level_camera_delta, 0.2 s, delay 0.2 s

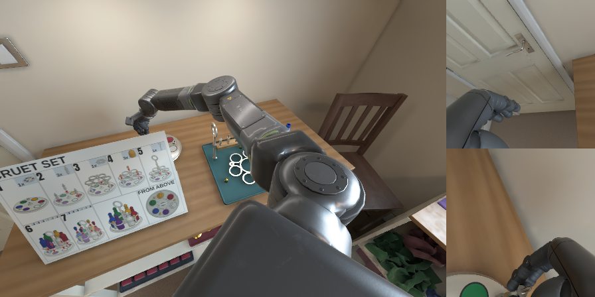R -351 536 584, 0 100 3, -89 -1 45, 3, tips 16 37 124, 24 54 125, 7 56 125, -11 43 56, -22 42 51. L -577 147 78, 0 100 0, 81 0 -59, 96, tips 15 12 123, 21 -106 124, 4 -106 125, -13 -107 122, -28 -104 102. Base. Head -54 46. Camera 605, 2 73 68, 100 -2 0

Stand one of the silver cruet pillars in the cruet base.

R500510501500500500497t498507498i500498499m500494497r500500500l501499501 L500500500500500500500 B500500500
